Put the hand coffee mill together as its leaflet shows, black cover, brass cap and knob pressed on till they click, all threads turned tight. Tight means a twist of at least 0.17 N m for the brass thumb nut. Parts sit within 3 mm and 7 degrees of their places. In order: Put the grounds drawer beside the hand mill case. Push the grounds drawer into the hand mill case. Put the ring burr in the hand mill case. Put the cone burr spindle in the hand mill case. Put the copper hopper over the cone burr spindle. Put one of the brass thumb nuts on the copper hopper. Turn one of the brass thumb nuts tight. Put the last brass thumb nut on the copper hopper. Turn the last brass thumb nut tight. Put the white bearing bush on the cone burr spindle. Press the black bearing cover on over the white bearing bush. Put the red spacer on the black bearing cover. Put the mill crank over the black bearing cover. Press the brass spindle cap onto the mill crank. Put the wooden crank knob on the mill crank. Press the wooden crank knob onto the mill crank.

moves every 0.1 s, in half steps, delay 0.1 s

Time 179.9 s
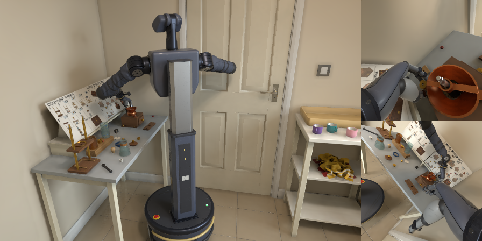C522 R487627725500600500401500489096t515488623i521606624m504606625r487607622l472604602e589583722 L381673754502600498459499409021t509473624i531441626m510433625r490459563l478460557e363608657

Lt505502500i496495500m495501500
Lt499500500i500501500m501500500
Lt501500500i498497500m501499500r500500501
Lt503500500i497495500m500498500r500500502l500501502
Li496494500
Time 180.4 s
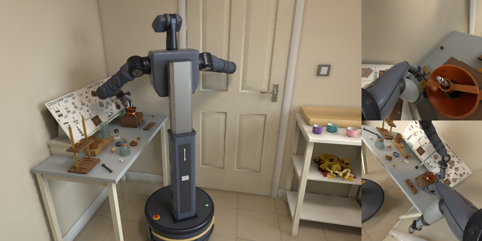C522 R487627725500600500401500489096t515488623i521606624m504606625r487607622l472604602e589583722 L381672754502600498459499409026t511475624i528436626m508432625r490459564l478460557e363608657

Lt503494500i497507500m499505500r500500502
Lt501495500i498506500m500504500
Lt500495500i499507499m500505500
Lt500501500i499502499m500505500
hold
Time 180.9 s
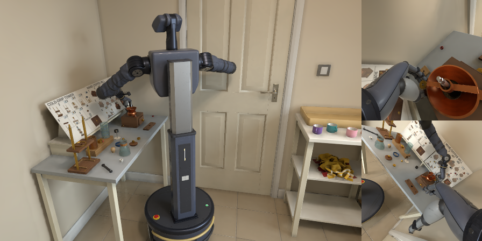C522 R487627725500600500401500489096t515488623i521606624m504606625r487607622l472604602e589583722 L381672754502600498459499409020t515472625i524438626m506437625r490459566l478461559e363608657

Lt500496499i499503499m500501499
Lt502479494i498510497m500508496r500500498l501500499
Lt504468488i498516494m499513493r500500497l501500497
Lm499513494
Lt504470488r500500497l501500497
Lr499500497
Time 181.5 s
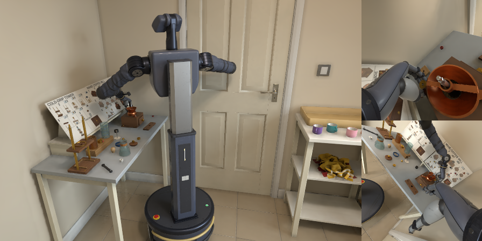C522 R487626725500600500401500489096t515488623i521606624m504606625r487607622l472604602e589583722 L381673754502600498459499409015t514469624i525439625m506439624r491459563l479461556e363608657

Ll500500498
Lr500500497l500500498
hold
Lr500499497l500499498
hold
hold
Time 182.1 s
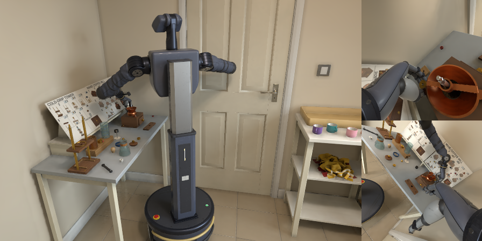C522 R487627725500600500401500489096t515488623i521606624m504606625r487607622l472604602e589583722 L381673754502600498459499409015t514469624i525439625m506439624r490459558l479460553e363608657

Lr500499498l500499499
hold
hold
Lr499499499l500499499
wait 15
L500498500500504500500
L500500500500508500500
L500500500500508500500
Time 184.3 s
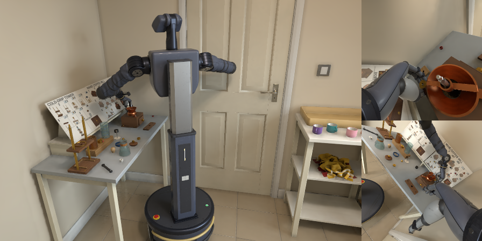C522 R487627725500600500401500489096t515488623i521606624m504606625r487607622l472604602e589583722 L381673754502600498457499410015t514469624i525439625m506439624r489457556l478458551e363608657

L500498500500506500500t504469487i496516494m500514494
L500498500500508500500
L500500500500508500500
L502500501500508500500
L500498500500508500500
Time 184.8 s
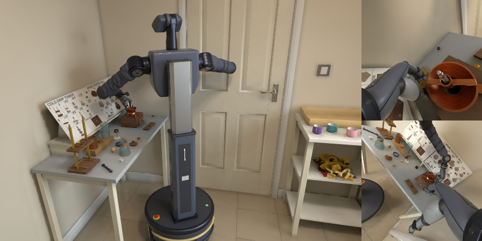C522 R487627725500600500401500489096t515488623i521606624m504606625r487607622l472604602e589583722 L381673754502600498451499413015t515469624i524439625m506439625r489457556l478458551e363608658

L500500500500508500500
L500500500500508500500
L500498500500508500500
L500500500500506500500
L502500501500506500500t501468486i497517493
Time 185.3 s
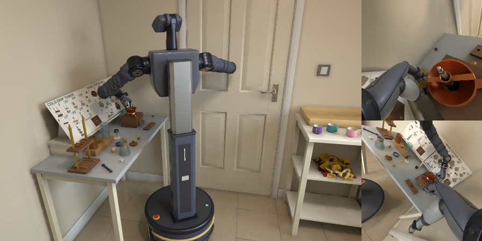C522 R487627725500600500401500489096t515488623i521606624m504606625r487607622l472604602e589583722 L381672755502600498445499417015t516469624i524439625m506440624r489457556l478458551e364608660

L503500499500508500500
L503500499500508500500t501465484i496519493m499515493
L503498499500508500500t502462481i495520492m499517491
L500498500500508500500t502461480
L500500500500508500500i497521491
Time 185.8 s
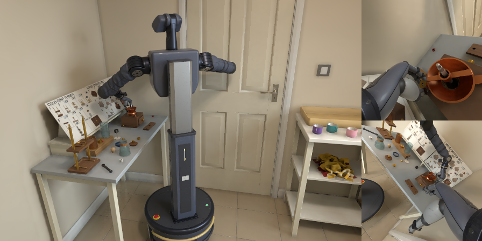C522 R487627725500600500401500489096t515488623i521606624m504606625r487607622l472604602e589583722 L381672754502600498439499421014t516469624i523439625m504440624r489457556l478458551e365608661

hold
L501498503500504500500
L502498501t501462481i493516493m501518491
L502498501500502500500
L501498503500502500500
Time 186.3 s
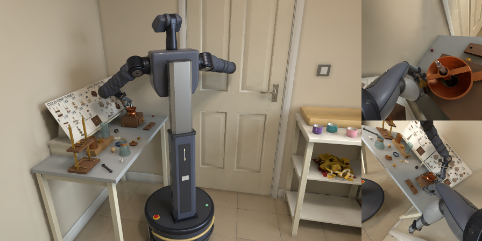C522 R487626725500600500401500489096t515488623i521606624m504606625r487607622l472604602e589583722 L381673754502600498436499423011t516468623i526442625m503440624r489457556l478458551e365608662

L500498504500504500500i496518492m503518490
hold
L501500503500502500500
L501500498500500500500t499462480i493517492m497518491
hold
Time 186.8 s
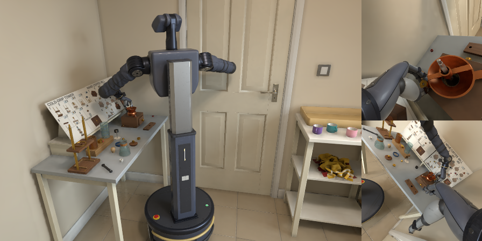C522 R486627725500600500401500489096t515488623i521606624m504606625r487607622l472604602e589583722 L381673755502600498435499424013t517469624i528442625m509439624r489457556l478458551e365608663

hold
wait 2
Lt500467485i496517493m499516492
Lt499485495i498507497m499507497
Lt500501500i500499500m500499500
Lt500502500i500498500m501498500
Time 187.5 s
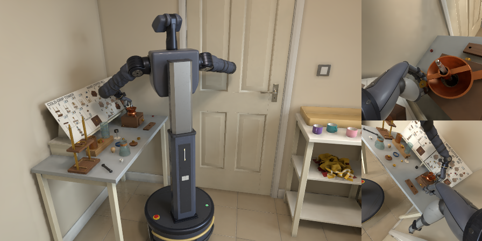C522 R487626725500600500401500489096t515488623i521606624m504606625r487607622l472604602e589583722 L381673754502600498435500424014t516468624i525440625m506439625r489457556l478458551e365608662

Lt500503500i500497500m501497500
Lt499503500i500497500m501496500
Lt499509500i500490500m500489500r500500503l501502503
Lt499510500i499487499m500488500r500501504l500501503
Li499491500m499493500r500502507l501502506
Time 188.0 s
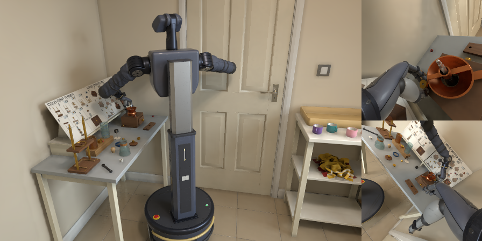C522 R487627725500600500401500489096t515488623i521606624m504606625r487607622l472604602e589583722 L381673754502600498435499424026t515474624i525434626m507432625r489458556l478458551e365608662

Ll500501504
Lr500499503
Lr500500502l500500502
Lr500500502
hold
Lr500500501l501500501
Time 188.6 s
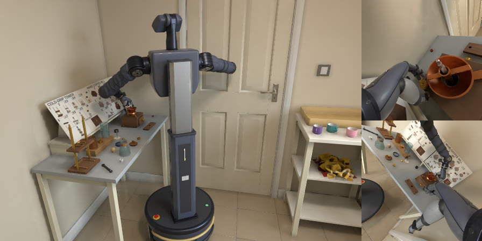C522 R487627725500600500401500489096t515488623i521606624m504606625r487607622l472604602e589583722 L381673754502600498435499424042t515482624i524425626m506425625r490459565l478460558e365608662

Lr500501501
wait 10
L500498500500494500500
L500498500500488500500
L500500500500488500500
L500502500500488500500
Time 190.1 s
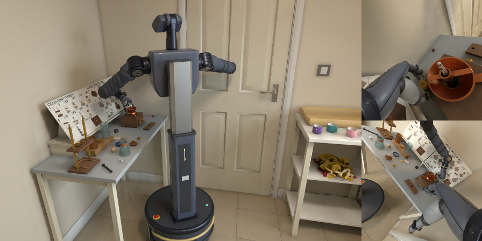C522 R487627725500600500401500489096t515488623i521606624m504606625r487607622l472604602e589583722 L381672755502600498439499421042t515482624i524425626m506425625r490460566l479460559e365608661

L500500500500486500500
L500500500499486502500
L500500500500486500500
L501500498500486500500
L500498500500488500500
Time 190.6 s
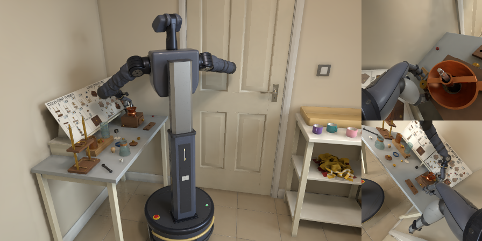C522 R487627725500600500401500489096t515488623i521606624m504606625r487607622l472604602e589583722 L381673755502600498448499414042t515482624i524425625m506425625r490460566l479460559e364608659

L500500500500488500500
L500500500499486502500
L500500500499488502500
L500500500500492500500
hold
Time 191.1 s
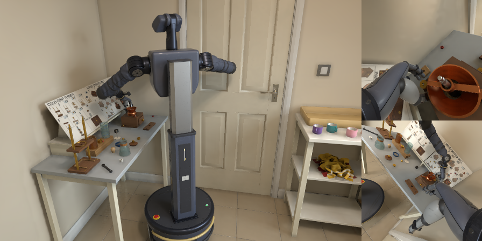C522 R487627725500600500401500489096t515488623i521606624m504606625r487607622l472604602e589583722 L381672755502600497460498408042t515482624i524425626m506425625r490460566l479460559e363608657

hold
L502498501504502502500
L502496501506504506500t500497501i500505500m500503501
Lt500496501m500504501
Lt500496500i500506500m500505500
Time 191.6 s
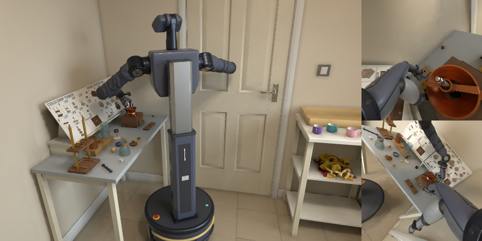C522 R487627725500600500401500489096t515488623i521606624m504606625r487607622l472604602e589583722 L381672755500600500459500409039t515481624i524427626m506426625r490460566l479460559e363608656

Lt500495500i500506500m500506500
Lt500495500i500506500m500506500
Lt500496500i500506500m500505500
Lt500495500i500506500m500506500
Lt500495500i500506500m500506500
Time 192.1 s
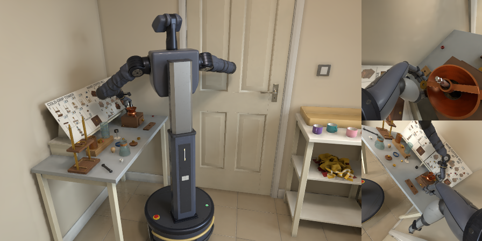C522 R487627725500600500401500489096t515488623i521606624m504606625r487607622l472604602e589583722 L381672755500600500459500409024t515474625i524435626m506434626r490460566l479460559e363608656

Lt500495500i500506500m500506500
Lt500500499i499501500m500506500
Lt501492498i499505498m500503498
Lt502478493i498511496m500509495r500499498l500500499
Lt504467487i497517493m499513492r500500497l500500497
Lt504468488i497516494l501500497
Lr500500497
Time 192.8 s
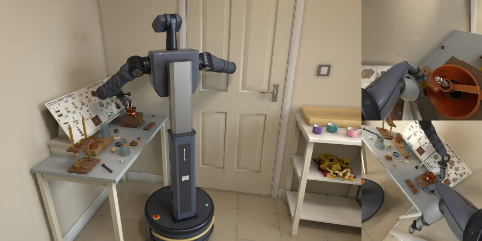C522 R487627725500600500401500489096t515488623i521606624m504606625r487607622l472604602e589583722 L381672755500600500459500409015t514471624i524440626m506441625r490460564l478460558e363608656

Lr500500497l501499498
Lt505470488i497517494l500500498
Lr500500497l500500498
Li496517493l500500498
hold
L502500501500502500500m501512494r500499498l500499498
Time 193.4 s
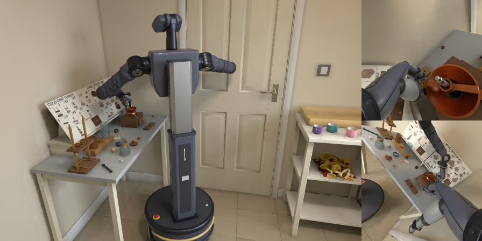C522 R487627725500600500401500489096t515488623i521606624m504606625r487607622l472604602e589583722 L381672755500600500459500409014t514470624i525440626m505441625r490460559l479460553e363608656

L502500501500510500500
L503498499500520500500
L503500499500526500500r500499499l500499499
L504500497500528500500t504467486i496519492m499513494
L504500497500528500500t503465485i496520492m499513494r500499499
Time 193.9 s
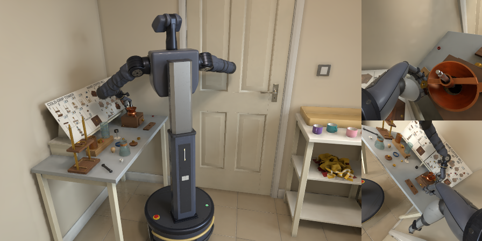C522 R486627725500600500401500489096t515488623i521606624m504606625r487607622l472604602e589583722 L381672755500600500448500415015t516470624i524439626m507442624r490459557l478459551e363608658

L504500497500528500500r500499499
L505500496500526500500t501465485i498521491
L505500496498526499500
L505500496498528499500t498466485i498522491r500499500
L506500494500528500500
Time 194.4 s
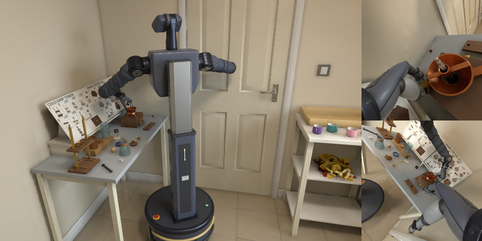C522 R486627725500600500401500489096t515488623i521606624m504606625r487607622l472604602e589583722 L381672755500600501430500428014t519470624i522438626m507443624r490458556l478458551e366608663

L506500494500528500500
L506500492497528501500t495466485m499510495
L506500492497530501500
L506498492500530500500t493467485
L506500494500528500500
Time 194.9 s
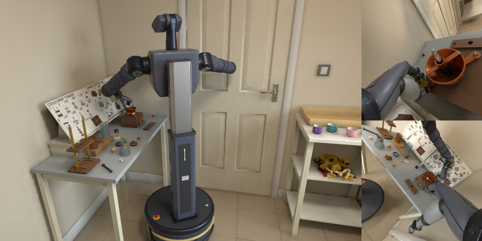C522 R486627725500600500401500489096t515488623i521606624m504606625r487607622l472604602e589583722 L381672755500600500413500450012t522469624i523438626m505444624r490457556l478458551e369607670

L504500493498526499500t491468485
L505498491497518501500
L504500493t497476491i498517494m500507497
L505500496500496500500t497492498i499506499m500503499
L504498497500488500500t500501500i500499500m500499500
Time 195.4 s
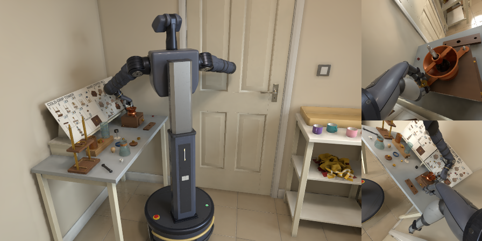C522 R487627726500600500401500489096t515488623i521606624m504606625r487607622l472604602e589583722 L381672755500600500406500465012t522468624i524438626m505445624r490457556l478458551e371605675

L502500496498490499500t499502500i499498500m500497500
Lt499502500i499497500m500496500
Lt499503500i499496500m500496500
L502500496499500502500t496506500i500494499m501490500r500501502l501502504
L499500497t494505500i501496499m501489500r500502506l500501503
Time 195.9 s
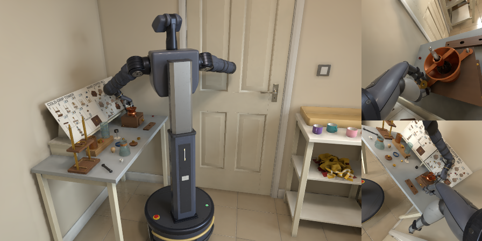C522 R487627725500600500401500489096t515488623i521606624m504606625r487607622l472604602e589583722 L381672755500600500409501459020t522473624i523435627m504441625r490457556l478458551e371606673

Lt495501500i501498499m502492501r500501504l501502506
Lt497499500m501498501l500501503
Lt498498500i500501500r500500502l500500503
Ll500500502
hold
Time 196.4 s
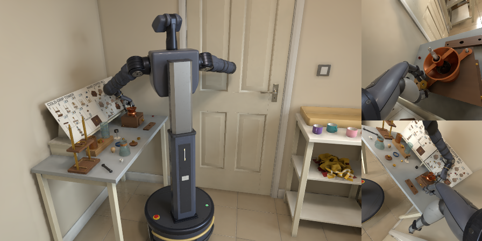C522 R487627725500600500401500489096t515488623i521606624m504606625r487607622l472604602e589583722 L381672755500600500409500459029t516475624i524431625m506431625r490459562l478460557e370606673

L500500500500478500500r500500502e485502476
L500500500500438500500l501500501
L501500498500416500500r500500502
L501498498503414499500
L502498501503424499500r500501501l500500501e487514448
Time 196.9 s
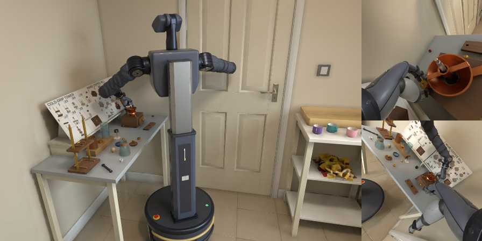C522 R487626725500600500401500489096t515488623i521606624m504606625r487607622l472604602e589583722 L381672755499600499436499423028t515475624i524432625m506431625r490459565l479461559e365607663

L502498501503456499500r500501501
hold
L499500502500498500500
Lt500495500i500505500m500505500
hold
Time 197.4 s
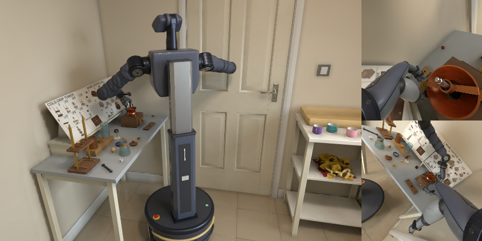C522 R487627725500600500401500489096t515488623i521606624m504606625r487607622l472604602e589583722 L381672755500600500460500409028t515475624i524432625m506431625r490460566l479461560e364609656

L501500498t500499500i500505500m500505500
Lt500501500i500506500m500505500
Li500505500m500505500
Li500506500m500506500
Lt500491498i499504498m500503498l500500499
